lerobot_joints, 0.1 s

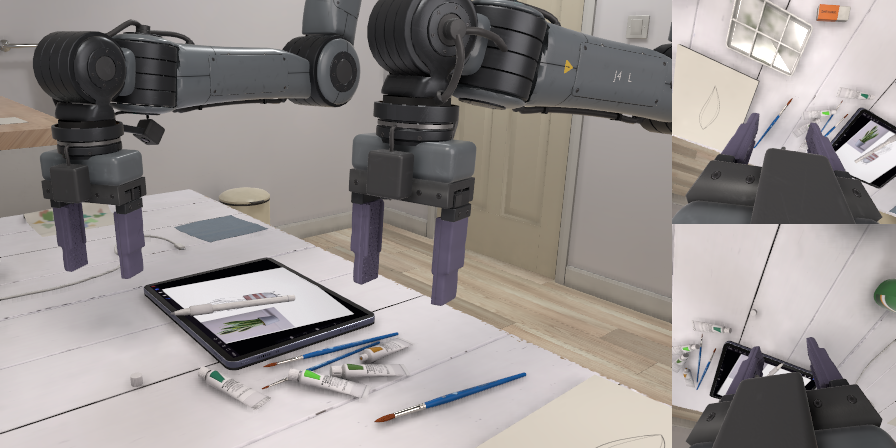R joints 12 0 9 86 -10 -98 -15, 498 -294 121, 0 0 -100, 28 -96 0, 63. L joints 7 -2 -28 98 -1 -101 27, 436 47 156, 7 -1 -100, -4 -100 1, 68. Torso joints 553. Base. Camera 902 287 363, -80 -53 -29, -56 83 0
{"right_j1.pos": 11.7, "right_j2.pos": 0.4, "right_j3.pos": 8.7, "right_j4.pos": 86.4, "right_j5.pos": -10.1, "right_j6.pos": -98.2, "right_j7.pos": -14.8, "right_grip.pos": 67, "left_j1.pos": 6.8, "left_j2.pos": -2.3, "left_j3.pos": -27.8, "left_j4.pos": 97.6, "left_j5.pos": -1.2, "left_j6.pos": -101.1, "left_j7.pos": 26.5, "left_grip.pos": 73, "t1.pos": 553.0, "forward.pos": 0.0, "left.pos": 0.0, "turn_left.pos": 0.0}

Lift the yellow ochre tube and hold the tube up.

{"right_j1.pos": 12.5, "right_j2.pos": 0.1, "right_j3.pos": 8.6, "right_j4.pos": 83.7, "right_j5.pos": -17.0, "right_j6.pos": -96.4, "right_j7.pos": -24.3, "right_grip.pos": 24, "left_j1.pos": 4.1, "left_j2.pos": 1.3, "left_j3.pos": -34.1, "left_j4.pos": 99.1, "left_j5.pos": -0.9, "left_j6.pos": -94.8, "left_j7.pos": 30.1, "left_grip.pos": 30, "t1.pos": 553.0, "forward.pos": 0.0, "left.pos": 0.0, "turn_left.pos": 0.0}
